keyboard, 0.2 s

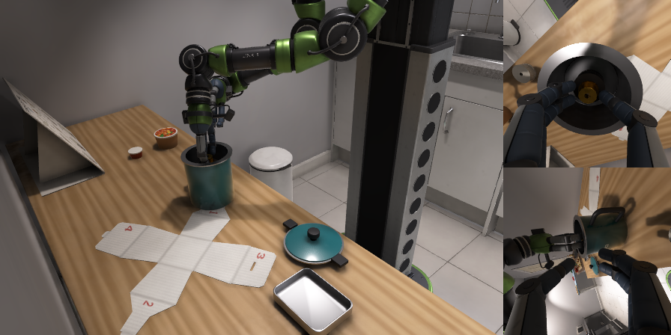R -142 445 1052, -5 34 -94, 2 94 34, 34, tips 0 -26 145, 12 25 147, -12 25 146. L -151 482 888, 1 99 10, -5 10 -99, 34, tips 0 26 146, 12 -25 147, -12 -25 147. Base. Camera 1440, -4 51 86, 100 7 0

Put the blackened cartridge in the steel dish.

L> a1 f1 e25 x1
